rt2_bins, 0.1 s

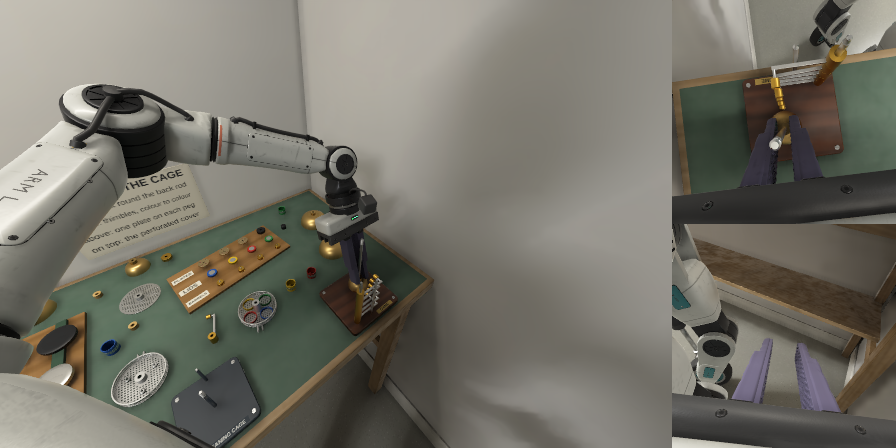R 243 -161 703, 13 88 -46, 99 -14 0, 30. L 492 106 922, -17 -28 -95, -86 50 0, 15. Base. Camera 150 31 1361, 72 28 -64, 36 -93 0

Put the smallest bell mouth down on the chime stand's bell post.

0 128 128 128 128 128 128 195 128 128 127 128 129 128 204 128 128 128
